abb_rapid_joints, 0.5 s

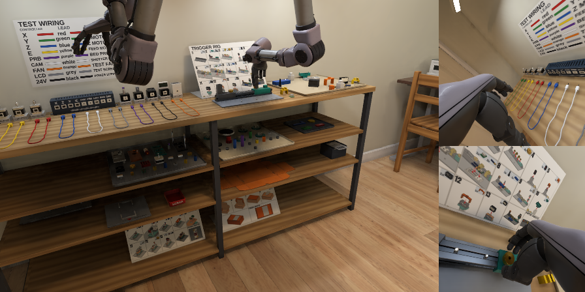R joints -7 17 98 -8 -62 44, 433 -427 917, -1 0 -100, 81 -58 0, 31, tips 15 24 124, 23 70 125, 5 70 125, -11 40 62, -27 39 55. L joints 10 17 130 155 106 -143, 472 334 1141, 12 23 -97, -62 -74 -25, 96, tips 15 12 123, 26 -105 124, 5 -106 125, -16 -106 122, -40 -102 103. Torso joints 701. Base. Camera -711 622 1236, 75 -52 -39, -59 -81 -5
T_ROB_R: MoveAbsJ [-7.1,17.4,97.7,-7.5,-62.3,43.9], vmax, fine, tool0;
T_ROB_R: g_MoveTo 31.4;
T_ROB_R: Set_thumb [14.7,23.7,124.3];
T_ROB_R: Set_index [22.5,69.6,125.0];
T_ROB_R: Set_middle [5.0,70.4,125.1];
T_ROB_R: Set_ring [-11.4,39.7,62.0];
T_ROB_R: Set_little [-27.3,38.6,55.1];
T_ROB_L: MoveAbsJ [10.3,16.5,130.1,155.2,106.2,-143.4], vmax, fine, tool0;
T_ROB_L: g_MoveTo 96.0;
T_ROB_L: Set_thumb [15.0,12.0,123.1];
T_ROB_L: Set_index [25.9,-105.4,124.4];
T_ROB_L: Set_middle [5.0,-106.2,125.3];
T_ROB_L: Set_ring [-16.1,-106.3,121.7];
T_ROB_L: Set_little [-39.7,-102.0,103.2];
Set_torso [701.2];
Set_base [0.0,0.0,0.0];

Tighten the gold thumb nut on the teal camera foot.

T_ROB_R: MoveAbsJ [-7.6,37.4,96.1,54.1,-53.8,-28.9], vmax, fine, tool0;
T_ROB_R: g_MoveTo 31.7;
T_ROB_R: Set_thumb [14.7,23.4,124.3];
T_ROB_R: Set_index [22.3,69.7,125.0];
T_ROB_R: Set_middle [5.0,69.9,125.1];
T_ROB_R: Set_ring [-11.3,39.6,65.9];
T_ROB_R: Set_little [-27.1,37.7,59.4];
T_ROB_L: MoveAbsJ [10.3,16.5,130.1,155.0,106.1,-143.5], vmax, fine, tool0;
Set_base [0.0,-0.2,0.0];
